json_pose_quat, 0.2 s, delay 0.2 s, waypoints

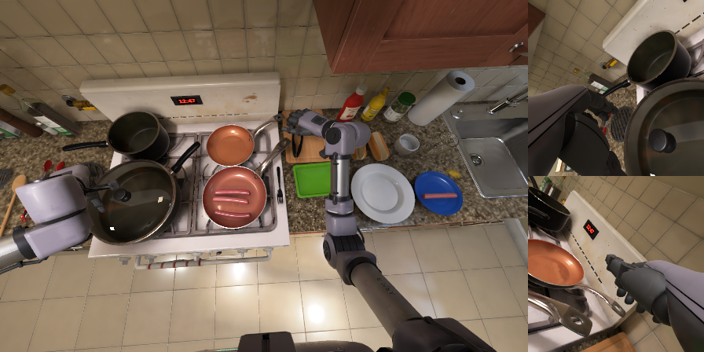R 617 -156 200, 25 21 -95, 70 63 32, 0, tips 64 95 80, 24 81 105, 5 84 111, -14 78 106, -33 68 91. L 402 464 294, -13 28 -95, -86 -51 -3, 96, tips 15 12 123, 26 -105 124, 5 -106 125, -16 -106 122, -40 -102 103. Base. Camera 216 -3 818, 36 -2 -93, -6 -100 0
{"right": {"position": [0.617, -0.156, 0.200], "rotation": [0.071, 0.402, 0.901, 0.148], "gripper": 0.000, "thumb": [0.064, 0.095, 0.080], "index": [0.024, 0.081, 0.105], "middle": [0.005, 0.084, 0.111], "ring": [-0.014, 0.078, 0.106], "little": [-0.033, 0.068, 0.091]}, "left": {"position": [0.402, 0.464, 0.294], "rotation": [0.091, -0.859, 0.487, 0.130], "gripper": 0.096, "thumb": [0.015, 0.012, 0.123], "index": [0.026, -0.105, 0.124], "middle": [0.005, -0.106, 0.125], "ring": [-0.016, -0.106, 0.122], "little": [-0.040, -0.102, 0.103]}, "base": [0.000, 0.000, 0.000]}

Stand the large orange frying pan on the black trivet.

{"right": {"position": [0.611, -0.149, 0.175], "rotation": [0.072, 0.319, 0.928, 0.177], "ring": [-0.014, 0.079, 0.107], "little": [-0.032, 0.068, 0.091]}, "left": {"position": [0.401, 0.465, 0.295], "rotation": [0.090, -0.858, 0.489, 0.129]}}
